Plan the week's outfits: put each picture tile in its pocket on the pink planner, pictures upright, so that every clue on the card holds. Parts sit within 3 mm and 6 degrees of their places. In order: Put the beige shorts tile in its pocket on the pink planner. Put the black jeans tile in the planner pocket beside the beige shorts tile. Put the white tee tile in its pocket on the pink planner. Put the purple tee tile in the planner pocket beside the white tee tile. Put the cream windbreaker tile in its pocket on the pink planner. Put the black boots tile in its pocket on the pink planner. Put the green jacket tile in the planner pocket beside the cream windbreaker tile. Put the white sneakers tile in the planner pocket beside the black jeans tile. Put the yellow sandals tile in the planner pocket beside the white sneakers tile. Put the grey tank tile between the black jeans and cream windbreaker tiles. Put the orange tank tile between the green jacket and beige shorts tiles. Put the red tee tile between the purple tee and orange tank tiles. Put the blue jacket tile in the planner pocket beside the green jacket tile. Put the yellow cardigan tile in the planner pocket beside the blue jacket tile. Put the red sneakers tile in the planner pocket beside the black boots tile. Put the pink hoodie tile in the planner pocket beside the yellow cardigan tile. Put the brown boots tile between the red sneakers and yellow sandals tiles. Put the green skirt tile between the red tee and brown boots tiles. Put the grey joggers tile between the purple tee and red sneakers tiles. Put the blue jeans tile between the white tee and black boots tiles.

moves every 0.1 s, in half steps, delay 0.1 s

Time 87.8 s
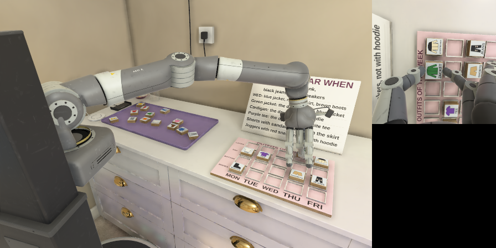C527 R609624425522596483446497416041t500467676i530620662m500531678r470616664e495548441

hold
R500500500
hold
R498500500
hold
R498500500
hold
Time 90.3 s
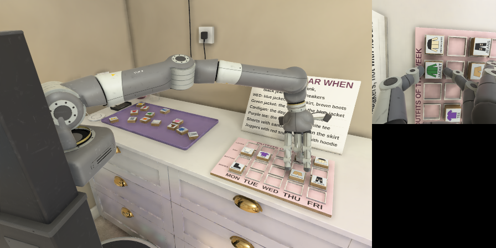C527 R608627425521596482446496416048t500463676i530620662m500535678r470616664e495550442

R479472512502492502500i500503497r500505496e482480525
R459470526502486502500t500499500i500504496m500501500r500506495
R438472537502478502500i500504496r500505496
R415476551501470504500
R397482559501464506500r500502498
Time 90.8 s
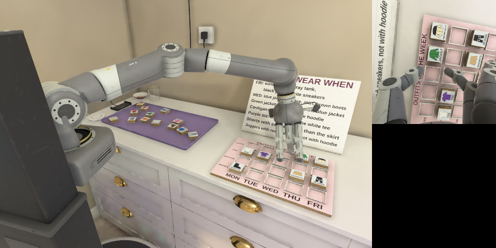C527 R591620435522597488466496406050t500462676i530619662m500536678r470624657e482538455

R389490565501462506500
R389494567501462506500e409440551
R389496565500460508500r500503497e413446540
R389498565498460508500
R391500566498460508500
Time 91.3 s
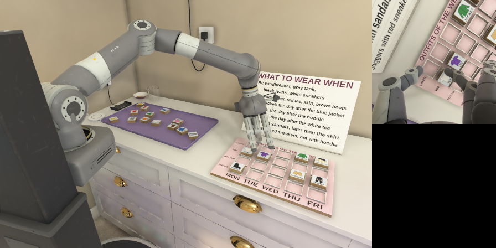C527 R564618451521598496499496400050t500462676i530619662m500536678r470622660e456520469

R391500566498460510500
R391500566498460510500
R390500568498462508500r500504496
R389500567498460508500
R391498566498460508500e423464495
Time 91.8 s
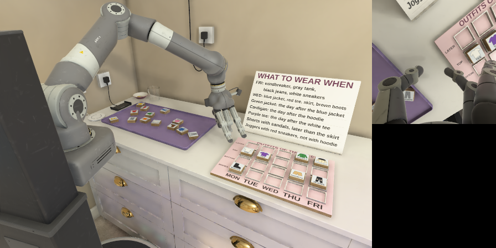C527 R533618470515599502537496407050t500462676i530619662m500536678r470622660e434506470

R391500566496462507500r500503497
R391500566496462507500
R391500566497460505500
R393500564497460505500
R390500568496460507500r500503497
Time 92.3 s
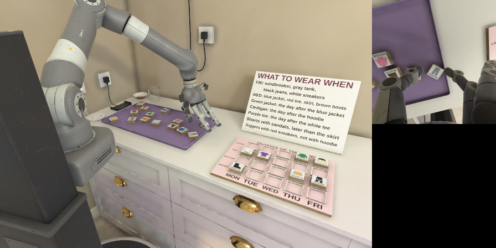C527 R503618487510599503569496428050t500462676i530619662m500536678r470621660e414498467

R390500568494462507500
R391502566495460505500e439492490
R391504566495460503500r500503497
R395508565495462503500
R400514560495464505500r500503497
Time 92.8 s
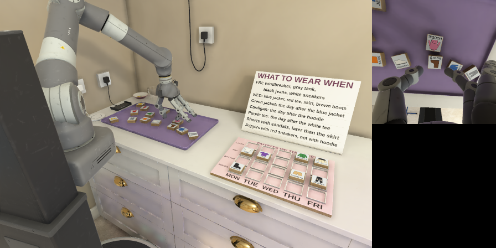C527 R473619506506600501591495459050t500462676i530619662m500536678r470619662e397496464

R417516551497470503500r500503497
R436518539498478502500r500503497
R460514524498486502500r500503497
R479510512500492502500r500503497
R493506505r500504496
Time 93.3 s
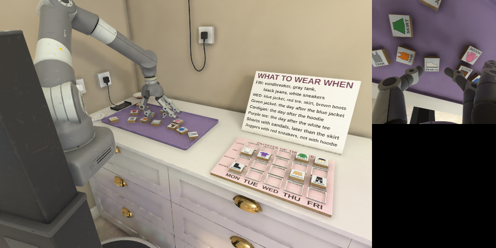C527 R457624515504600499597496477050t500462676i530619662m500536678r470616665e391498464

R498502502
Rr500506495
hold
R500500500
R500512500r500505496
R500524500r500505496
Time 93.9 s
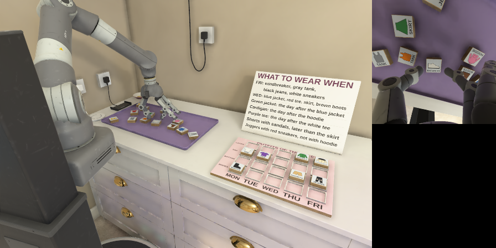C527 R457624515504600500597496477050t500462676i530619662m500536678r470618663e392499464

R500526500r500505496
R500522500r500504496
R500518500
R500512500
hold
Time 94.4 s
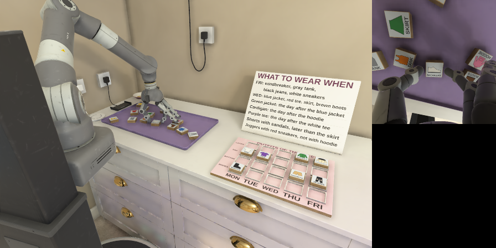C527 R457630515504600499597496477050t500462676i530619662m500536678r470624658e392502467

R500500498
hold
hold
Rt500504500i500505495m500496500
Rm500495500
Rt500505500m500495500
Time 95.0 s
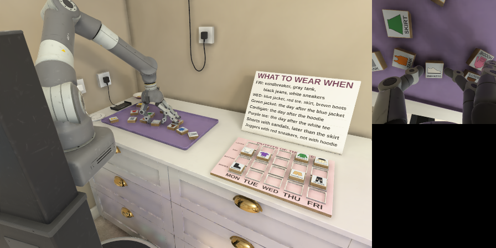C527 R457630515504600499597496477044t500465676i530619662m500532678r470624657e392501467

Rt500505500m500495500
Rm500495500
Rt500501500i500505496m500497499r500499501
Ri500503497m500497499r500496504
R500492500i500501499r500494505
R502482498r500494505e495496495
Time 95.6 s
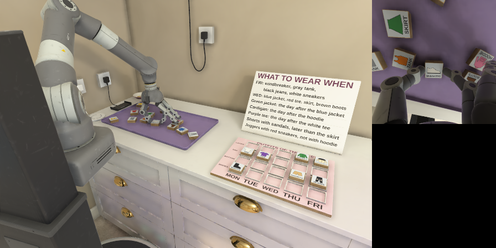C527 R457630515504600499597496477041t500466676i530619662m500531678r470621660e392501466

R508472494500502500500
R516468483i500502498r500497502
R534466469
R550470452500504502500
R568476433498506502500
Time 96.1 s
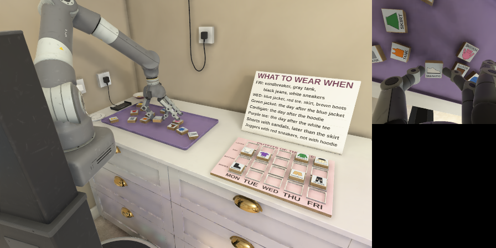C527 R464622508503600500597497475041t500466676i530615665m500531678r470616664e395495462

R584482420498506500500
R589488415500506500500
R589492413500506500500
R589496413500506500500e559490495
R587498413498506500500
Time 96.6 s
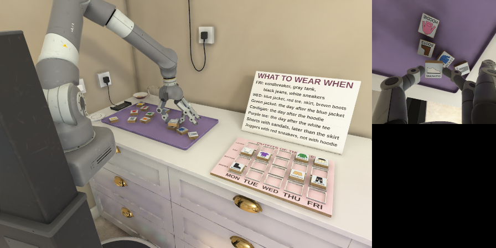C527 R487619485503600500595497470041t500466676i530615665m500531678r470616664e411490459

R589498413498506500500
R589498413500506500500
R589500413500506498500
R589500415498506498500
R589500415498506500500
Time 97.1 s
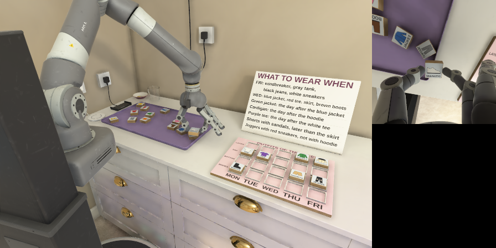C527 R512618461503600499593497465041t500466676i530615665m500531678r470616664e431490457

R587500415500506500500e574514490
R587500413500506498500
R587500415500506498500
R589498413500506498500
R589498413498506498500
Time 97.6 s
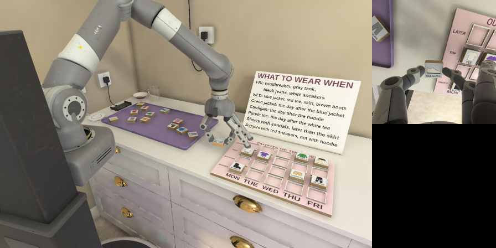C527 R537618438503600499591497460041t500466676i530615665m500531678r470616664e454494451

R589500415500506500500
R587500415500506500500
R590500412500506498500e574536463
R589498415500506498500
R589498415500506498500
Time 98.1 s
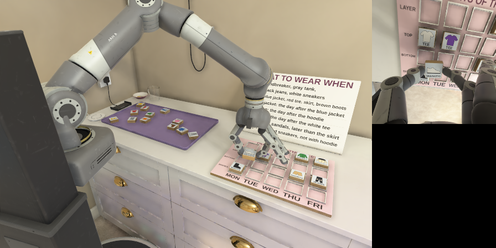C527 R561618414502600499589498454041t500466676i530615665m500531678r470616664e476504441

R589500413498506498500
R587502413498506498500
R587504415500506498500
R586508417501506496500
R582512420501506496500
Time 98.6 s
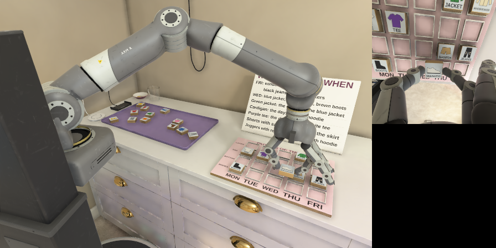C527 R586619390502600498586497450041t500466676i530615665m500531678r470616664e496519423

R568514435
R552516450500504498500
R533514471
R518510486
R507504495
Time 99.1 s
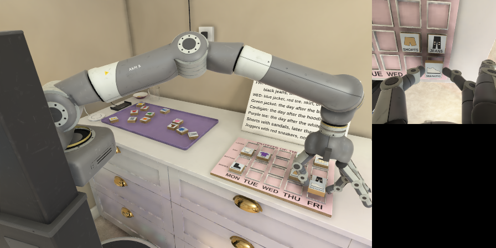C527 R598623378502600498585497447041t500466676i530615665m500531678r470616664e505532408

hold
hold
hold
hold
R502506500
R502512502
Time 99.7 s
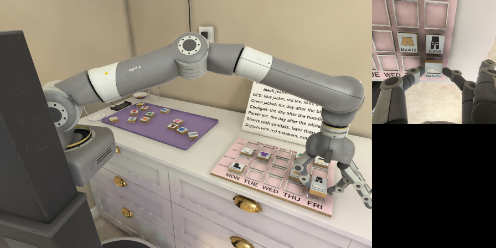C527 R598624378503600498585497447041t500466676i530615665m500531678r470616664e505533408

R500516502
R500514500
R500512500
R500508500
R500504500
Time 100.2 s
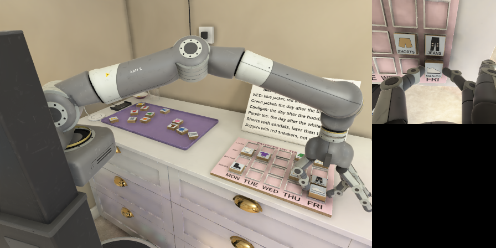C527 R599627378503600498585497447041t500466676i530615665m500531678r470616664e505534408

R500502500
hold
hold
hold
R500500500502500502500i500502498m500499500
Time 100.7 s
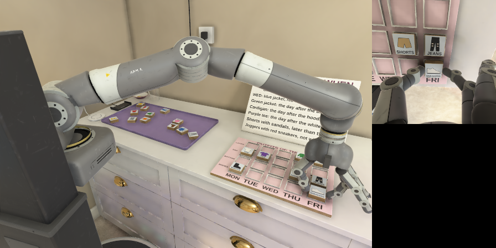C527 R599628378503600498585497447041t500466676i530615665m500530678r470616664e505535408

R500502500t500499500i500501500m500499500
R498502500500500500500t500498500m500502500
R500496502t500497500m500503500
R500492502t500495500i500500501m500504500
R498488500i500501500m500503500
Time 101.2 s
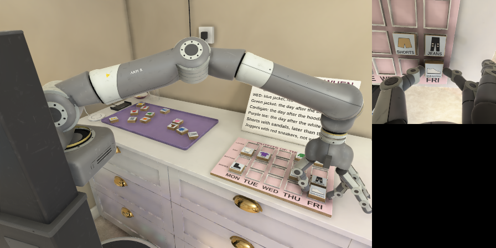C527 R599628378502600499585497447045t500464676i530615665m500533678r470616664e505535408

R490478506500498500500t500498500i500504497m500503500r500504497e492484517
R480470514i500507495r500506495
R463472529500494500500i500507494r500507495
R446476541500492500500i500505495r500505496
R423480559500488502500i500504496
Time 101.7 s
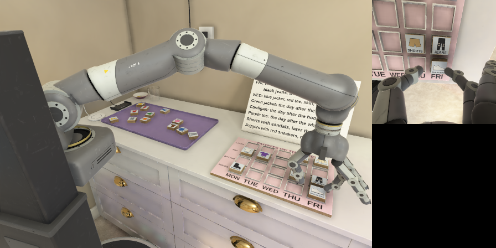C527 R593622383503600499587497450051t500462676i530621661m500536678r470623659e500524417

R408484572500486502500i500505496r500501499
R401490576498484502500r500501499
R399494576498484502500r500501499e425436567
R401496576500486502500i500501499e425444559
R401498576500486502500
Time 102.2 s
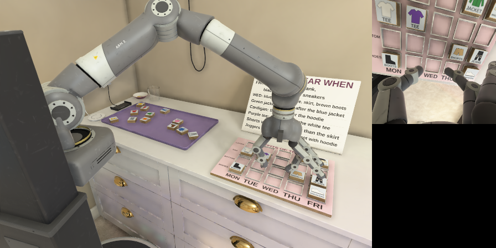C527 R567618402504600499592496462051t500462676i530625657m500536678r470624657e479504435

R401500576499484504500
R401500576499484504500
R401500576500484502500
R401500576500484502500
R401500576500486502500e421466521
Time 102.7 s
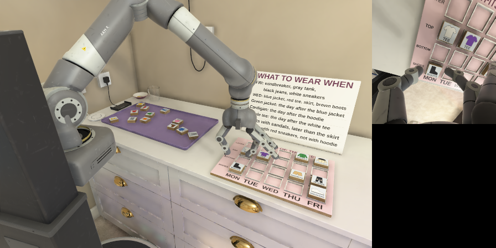C527 R537618425504600499597496478051t500462676i530625657m500536678r470624657e457490443

R401500574500486502500e420470519
R401500574500484502500e422472511
R401500574500484502500e425474506
R403500575500486502500e425476504
R403500577500486502500e426480500
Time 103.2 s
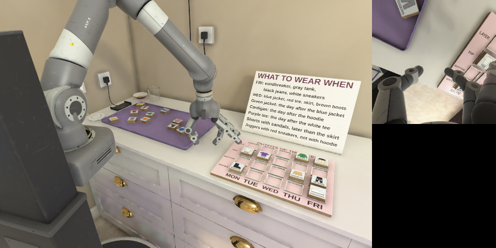C527 R510618446504600500600496492051t500462676i530625657m500536678r470624657e435482446

R401500576500484502500e429482498
R401502574500484502500e431484497
R401502574502484502500e433488495
R401500574502484502500
R401498576500486500500
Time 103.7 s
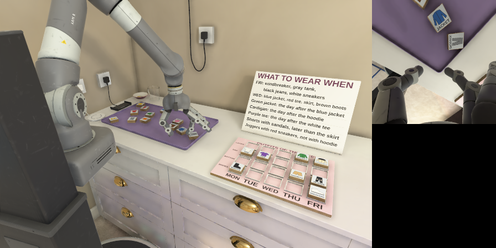C527 R485619464503600500600497505051t500462676i530625657m500536678r470624657e415478445

R403500575500486500500
R401502574500484502500
R401500576502484502500
R401500576502484500500
R403500575500484500500
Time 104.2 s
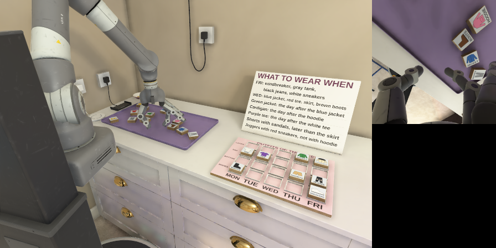C527 R458618485504600501598496520051t500462676i530625657m500536678r470624657e399478444

R403500575500484502500e445516506
R401500574502486502500
R401500574502486500500
R403500575500484500500
R403502575500484502500
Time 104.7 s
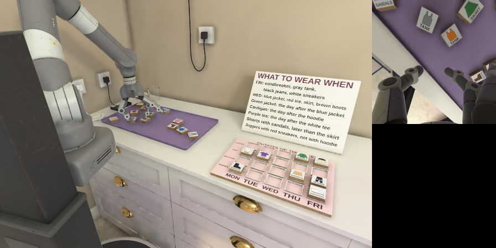C527 R430618506504600501594496534051t500462676i530625657m500536678r470624657e384484446

R403506575502486502500
R404508573502486500500
R409512568502486500500
R426516557502488500500e467536521
R443518545502490502500e473532519
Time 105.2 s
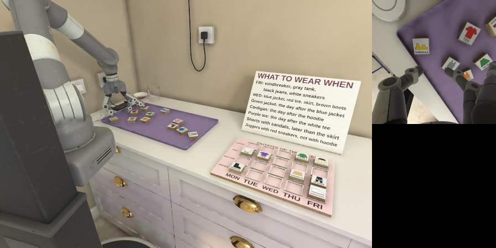C527 R404621525504600501589496546051t500462676i530625657m500536678r470624657e373493451

R463514529502494502500
R482510514
R495504505502498500500
hold
hold
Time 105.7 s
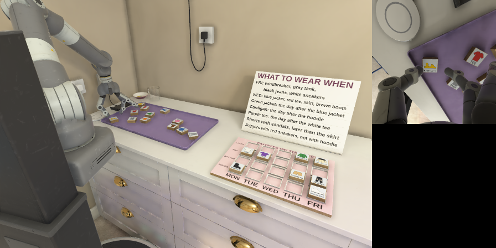C527 R397624531503600502586496550051t500462676i530625657m500536678r470624657e371497453

hold
hold
hold
R502500500
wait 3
R500510500
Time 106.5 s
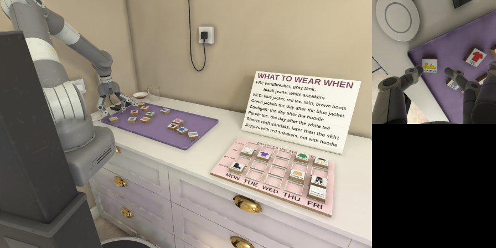C527 R397624531503600502586496550051t500462676i530625657m500536678r470624657e371497453

R502520500
R502520500
R502512500
R504506501
R507502504
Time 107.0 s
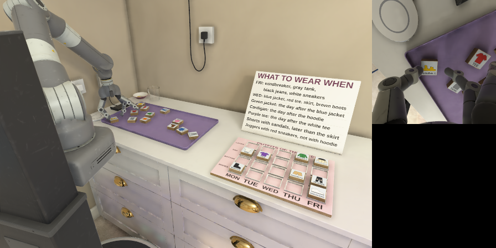C527 R398627531503600502586496550051t500462676i530625657m500536678r470624657e371499455

R515500507
R519500508
R515502507
R507500504
R497494497
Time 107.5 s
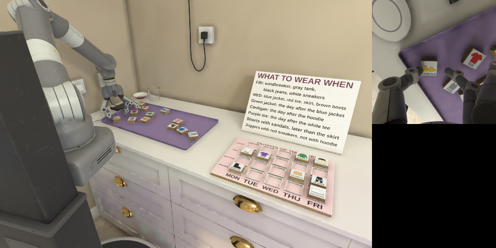C527 R401628533503600502586497550051t500462676i530625657m500536678r470624657e373499457

R489490493
R484490490
R486492491
R491496496
hold
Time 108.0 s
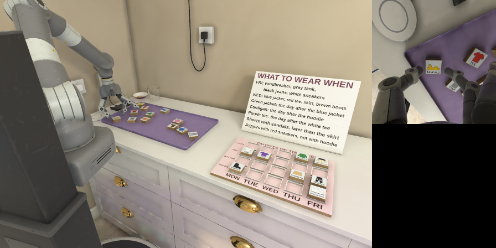C527 R398626531503600502587496550051t500462676i530625657m500536678r470624657e372498454

R500500500
hold
hold
R502508500
R503516503
R503518503
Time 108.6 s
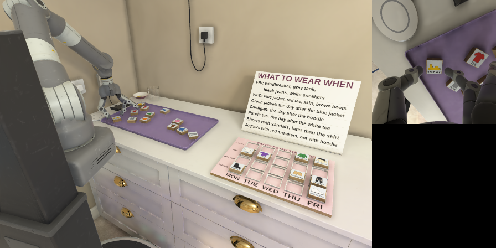C527 R398627531503600502587496550051t500462676i530625657m500536678r470624657e372499455

R502516500500498500500
R500512498
R500508500
R500504500
hold
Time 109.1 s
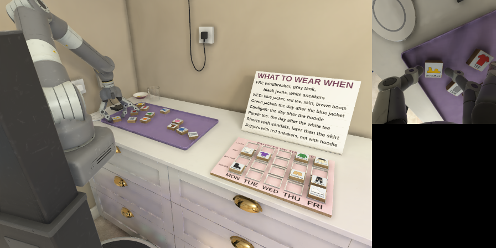C527 R399630532503600502586496551051t500462676i530625657m500536678r470624657e372500457

hold
hold
Rt500505500m500494500
hold
Rt500505500m500494500
Rt500505500m500494500
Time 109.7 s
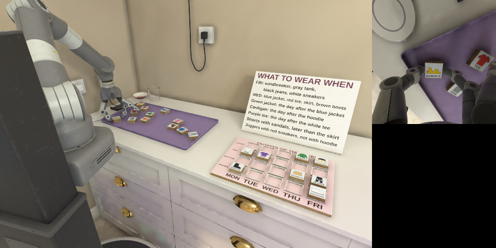C527 R398630532503600502586496551041t500466676i530625657m500531679r470624657e372500457

Rt500501500m500498500
Rt500502500i500497502m500496499r500497503
R500496500i500496504r500495505
R500488500t500502499i500494505r500494505
R505476497i500495504m500497499r500497502
R515468489500502500500
R530466476498506500500i500497502
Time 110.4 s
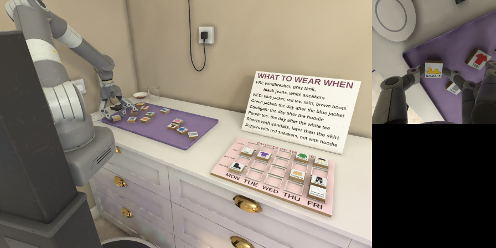C527 R399627531503600502586496551041t500466676i530618663m500530678r470615665e373497454

R547468463498508500500
R569474448500512500500
R589480432500516500500
R600484422500516500500e538462476
R602490418498516500500e539468480
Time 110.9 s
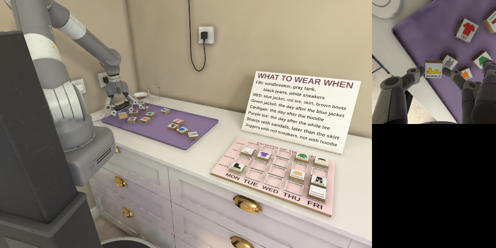C527 R417619517503600502591496541041t500466676i530616664m500530678r470614666e381486447

R602494420498518500500e544472485
R604498421498518500500e545476490
R602500420498518500500e547480492
R602500420498518498500e548482494
R602500420498516498500e550486497
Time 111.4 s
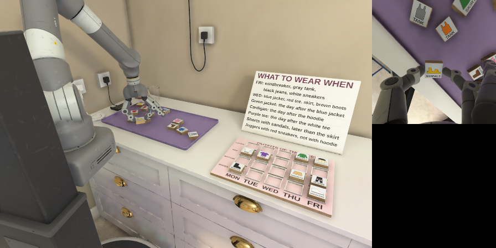C527 R448618493503600501597496523041t500466676i530616664m500530678r470614666e395479444

R602498420500516500500e552490497
R602500420500518500500e555492500
R602500420498518498500
R602500420498516498500
R602500420498516498500
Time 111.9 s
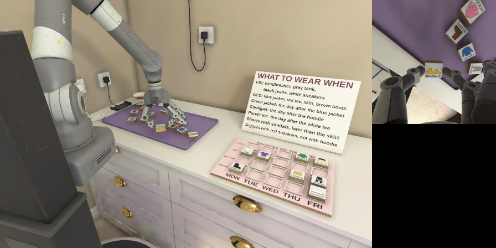C527 R474618473504600501600496509041t500466676i530616664m500530678r470614666e412477444

R602500420500518498500
R602500420500518500500
R602498420498518500500
R602498420498518498500e568520509
R602500420500518498500e570524508
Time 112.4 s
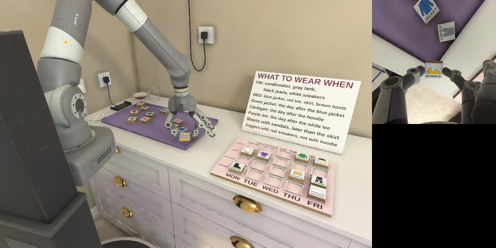C527 R502618451504600500600496492041t500466676i530616664m500530678r470614666e431480446

R604500421500516498500
R604500421498516498500
R602498420498518498500
R600498420500518498500
R602500420500516498500
